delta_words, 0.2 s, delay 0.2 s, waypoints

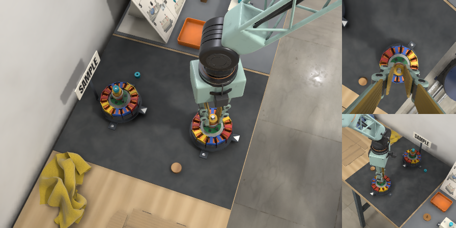R 73 1009 499, 0 100 0, 99 0 16, 25. Camera 1131, -4 89 45, 100 5 0

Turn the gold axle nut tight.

R up 1 cw 38 close 9
